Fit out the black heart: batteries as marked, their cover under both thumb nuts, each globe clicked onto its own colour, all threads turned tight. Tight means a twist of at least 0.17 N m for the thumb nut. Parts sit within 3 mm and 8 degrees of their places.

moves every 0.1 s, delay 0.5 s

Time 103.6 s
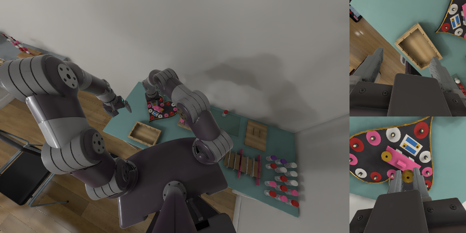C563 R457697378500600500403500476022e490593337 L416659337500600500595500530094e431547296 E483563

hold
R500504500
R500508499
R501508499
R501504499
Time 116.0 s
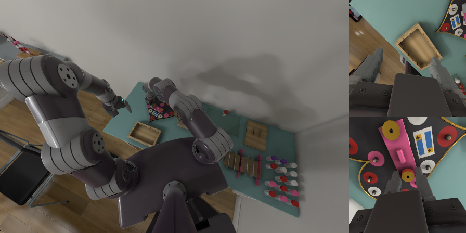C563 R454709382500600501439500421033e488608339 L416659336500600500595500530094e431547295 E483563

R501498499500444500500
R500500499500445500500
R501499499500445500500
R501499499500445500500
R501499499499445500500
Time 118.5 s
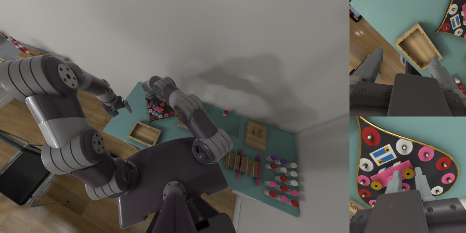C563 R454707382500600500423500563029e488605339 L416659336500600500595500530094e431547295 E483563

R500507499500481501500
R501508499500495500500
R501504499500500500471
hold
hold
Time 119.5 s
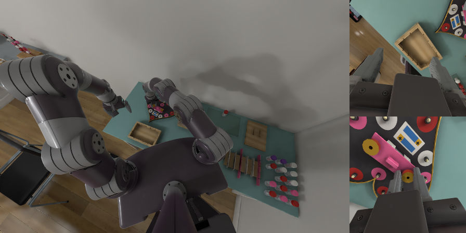C563 R454710382500600499408500461024e488608340 L416659336500600500595500530094e431547295 E483563

R501501500500554500500
R501501500500555499500
R501501499500555499500
R502501499500556499500
R502501499500555499500
R502501499500555499500
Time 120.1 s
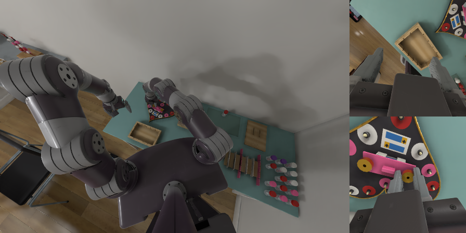C563 R454710382500600499401500515024e488608340 L416659337500600500595500530094e431547296 E483563

R502501499500555499500
R502501499500555499500
R502501499500555500500
R502501498500556500500
R502501498500555499500
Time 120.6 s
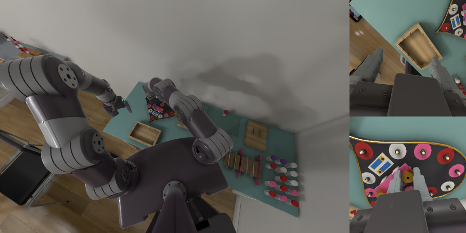C563 R454710382499600500462500592024e488608340 L416659337500600500595500530094e431547296 E483563

R502501498500555499500
R502501498500555500500
R502501498500555500500
R502501498500555500500
R502501498500555499500
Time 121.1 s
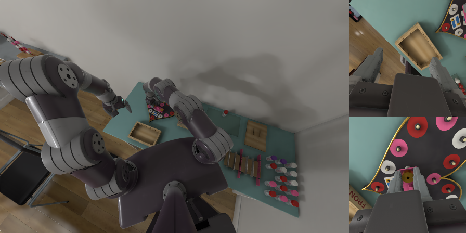C563 R454710382499600500560500580024e488608340 L416659337500600500595500530094e431547296 E483563

R501501498500555499500
R501501498500555500500
R501501498500555500500
R501501498500555500500
R501501498500555500500
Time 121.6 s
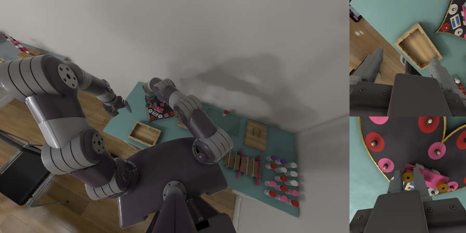C563 R454710382500600501600500491024e488608340 L416659336500600500595500530094e431547296 E483563

R501501498500555500500
R501501498500555500500
R500501498500555500500
R500501498500555500500
R500501499500541500500
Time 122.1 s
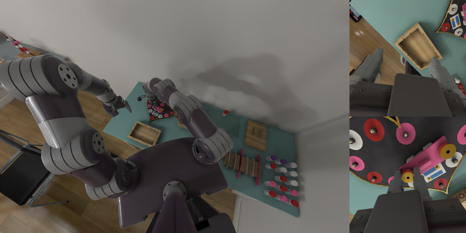C563 R454710382500600500543500410024e488609340 L416659337500600500595500530094e431547296 E483563

R501501499500519500500
hold
hold
R501499499500500500500
hold
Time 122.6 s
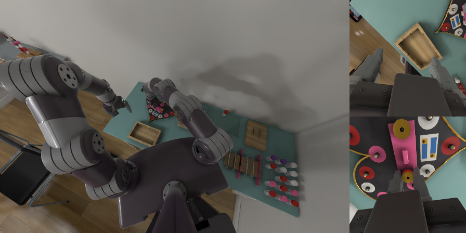C563 R454710382500600500447500415024e488609340 L416659337500600500595500530094e430547296 E483563

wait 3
R501499499500500500510
R501499499500500500505
hold
hold
R500497500500489500500
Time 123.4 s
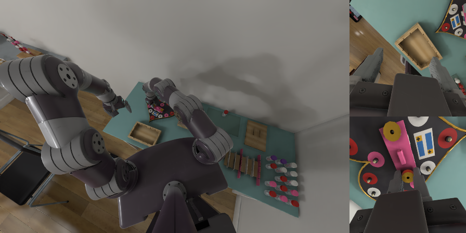C563 R454710382500600500440500420024e488608340 L416659336500600500595500530094e431547295 E483563

R500491499500468500500
R500489499500452500500
R501493499500446500500
R501498499500445500500
R501499499500445501500
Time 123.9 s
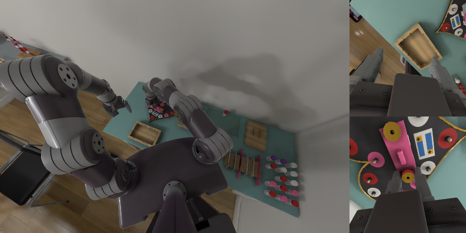C563 R454710382500600500442500419029e488608340 L416659336500600500595500530094e431547295 E483563

R501499499500444501500
R501499499500444500500
R501499499500445500500
R501499499500445500500
R501499499500445500500
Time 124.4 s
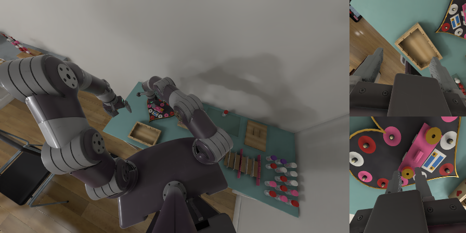C563 R454707382500600500527500404029e488606339 L416659337500600500595500530094e431547296 E483563

R501500499500445500500
R501499499499445500500
R501499499499445500500
R501499500500445500500
R501499500500445501500
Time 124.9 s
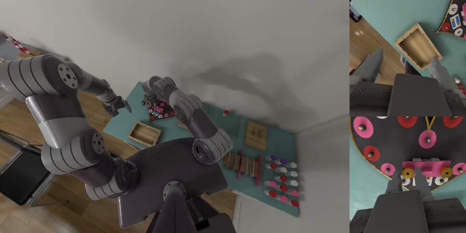C563 R454707382500600501597500474029e488605339 L416659336500600500595500530094e431547295 E483563

R500499499500445501500
R500499499500444500500
R501499499500445500500
R501499499500445500500
R501498499500445501500
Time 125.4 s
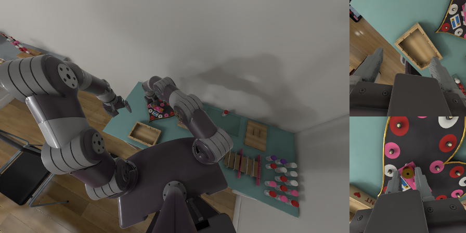C563 R454707382500600500572500569029e488606339 L416659336500600500595500530094e431547295 E483563

R501498499500445501500
R501499499500445500500
R501500499500445500500
R501499499500444501500
R501499500500445501500
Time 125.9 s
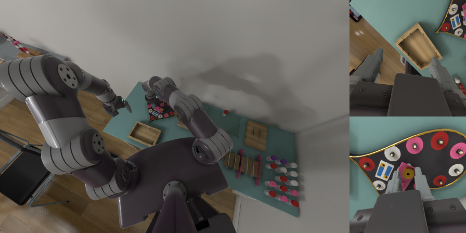C563 R454707382500600500478500598029e488606340 L416659336500600500595500530094e431547295 E483563

R501499500500445500500
R501499499500445500500
R500501499500456501500
R500506499500477501500
R501508499
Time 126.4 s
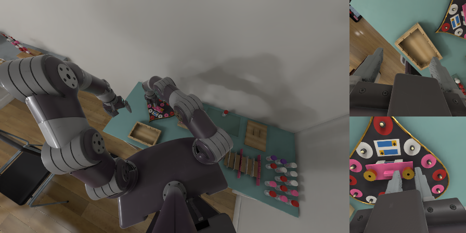C563 R454707382500600499405500532029e488606340 L416659336500600500595500530094e431547295 E483563

hold
R501500499501500500471
R501499499
hold
hold
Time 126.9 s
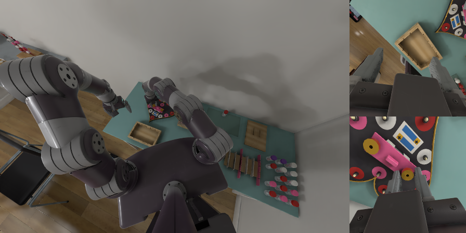C563 R454709382500600499408500462029e488607340 L416659337500600500595500530094e431547296 E483563

R501499500500511500500
R501500500500532500500
R501501500500548500500
R501501499500554500500
R501501499500556500500
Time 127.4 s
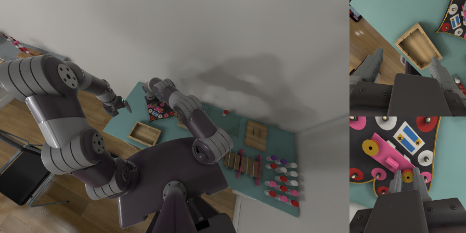C563 R454710382500600500408500462022e488608340 L416659336500600500595500530094e431547295 E483563

R501501499500555500500
R501501499500555499500
R501501499500556499500
R502501499500556500500
R502501499500556500500
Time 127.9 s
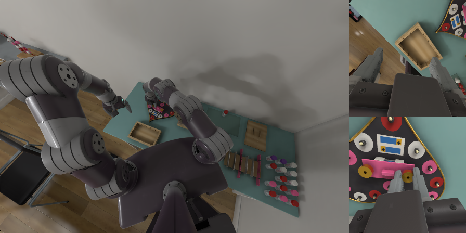C563 R454710382500600500405500532022e488609340 L416659337500600500595500530094e431547296 E483563

R502501499500555499500
R502501499500555499500
R502501498500555500500
R502501498500555500500
R502501498500556500500
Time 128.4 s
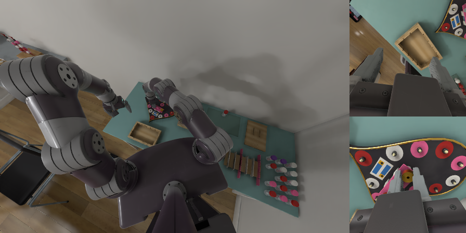C563 R454710382499600500478500598022e488609340 L416659337500600500595500530094e431547296 E483563

R502501498500556500500
R502501498500555499500
R501502498499555499500
R501501498499556500500
R501501498500555500500
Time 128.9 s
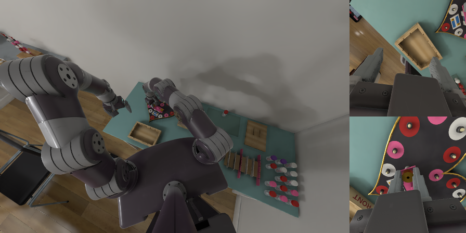C563 R454710382499600500572500569022e488608340 L416659337500600500595500530094e431547295 E483563

R501502498500556500500
R501502498500555500500
R501502498500555500500
R500502498500555500500
R500502498500556500500
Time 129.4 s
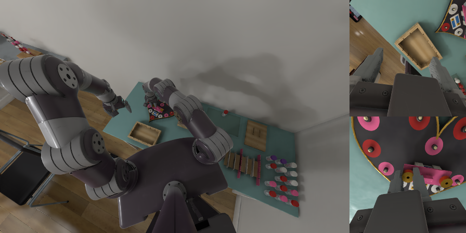C563 R454710382500600500596500473022e487609340 L416659337500600500595500530094e430547296 E483563

R500502498500555499500
R500502498500555499500
R500502499500555500500
R500502499500546500500
R500502499500524500500
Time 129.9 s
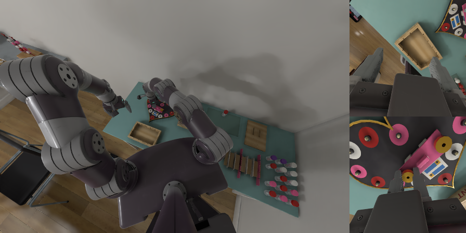C563 R454710382500600500527500404022e488609340 L416659337500600500595500530094e430547296 E483563

hold
hold
R500499500500500500500
hold
hold
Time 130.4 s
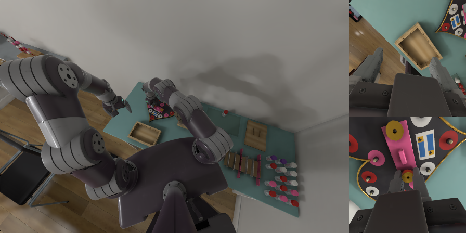C563 R454710382500600500441500420022e487609340 L416659337500600500595500530094e430547296 E483563

R501499499
R501499499500500500510
R501499499500500500507
hold
hold
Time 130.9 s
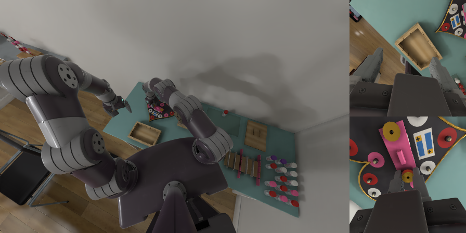C563 R454710382500600499439500421022e488609340 L416659337500600500595500530094e431547296 E483563

R501499499500499500500
R501495499501483500500
R500490498501461501500
R500490498500449501500
R501495499500445501500
R501498500500445501500
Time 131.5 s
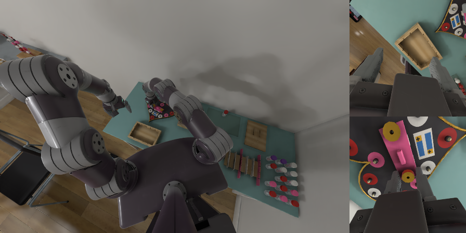C563 R454710382500600499439500421032e488609340 L416659336500600500595500530094e431547295 E483563

R501499499500445500500
R501499499500445500500
R501499499500445500500
R501499499500445500500
R501499499500445500500
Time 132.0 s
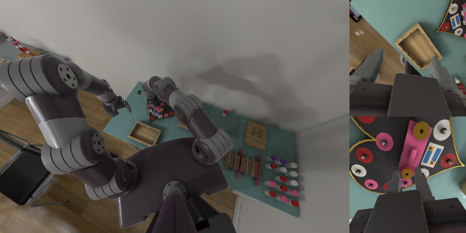C563 R454707382500600500502500400029e488605340 L416659337500600500595500530094e431547296 E483563

R501499499500445501500
R501499499499445501500
R501499499500444500500
R501500499500444500500
R500499499500445500500
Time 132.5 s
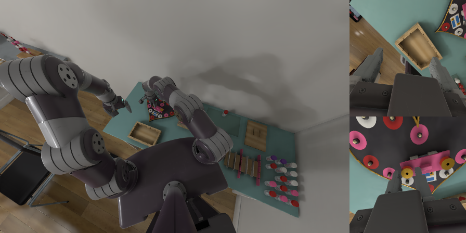C563 R454707382500600500587500451029e488605339 L416659336500600500595500530094e431547295 E483563

R501499499500445500500
R501498500500445500500
R501499500500445500500
R501499499500444501500
R501499499500445501500
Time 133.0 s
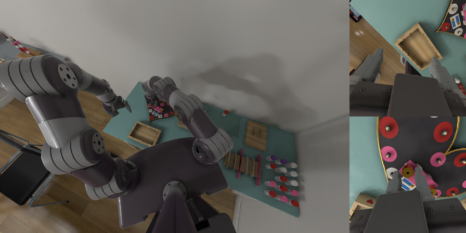C563 R454707382500600499587501549029e488606340 L416659336500600500595500530094e431547295 E483563

R501499499500445500500
R500499499500445500500
R500499499500445500500
R501499500500445501500
R501499500500445501500
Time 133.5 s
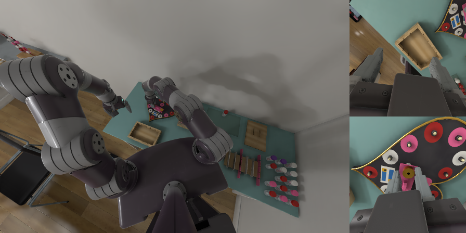C563 R454707382500600499503501600029e488606339 L416659336500600500595500530094e431547295 E483563

R501499499500445500500
R501499499500444500500
R501499499500446501500
R501503499500462501500
R501508499500483500500
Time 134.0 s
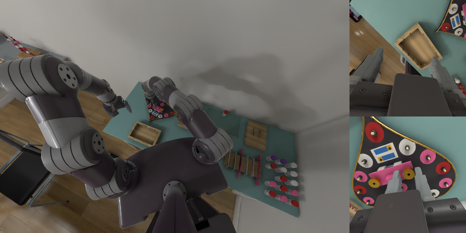C563 R454707382501600500416501554029e488606339 L416659336500600500595500530094e431547295 E483563

R501507499
R501503499500500500471
hold
hold
hold
